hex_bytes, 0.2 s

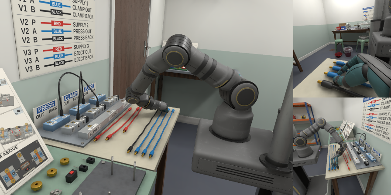R 109 392 1007, 24 64 73, 96 -4 -28, 0, tips 16 30 105, 14 49 106, 6 37 62. Base. Camera 402, 2 31 95, 100 -7 0

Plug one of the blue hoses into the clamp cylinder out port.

8558037BB800800800FFF8038247FF8047E88018008007E5800800800
